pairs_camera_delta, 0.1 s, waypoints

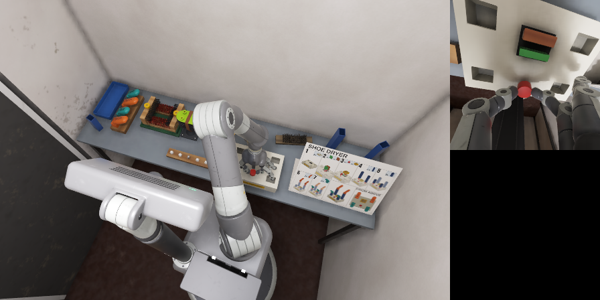R 139 103 1346, 5 59 80, 99 7 -10, 24, tips 0 -26 175, 30 103 173, 0 22 177, -30 94 176. Base. Camera 1368, -1 -44 -90

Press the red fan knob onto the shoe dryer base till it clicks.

position x=+0 y=+0 z=+4 grip=-15 thumb thumb_x=+0 thumb_y=+29 thumb_z=-13 index index_x=+0 index_y=+5 index_z=-3 middle middle_x=+0 middle_y=-42 middle_z=-22 ring ring_x=+0 ring_y=+0 ring_z=+0
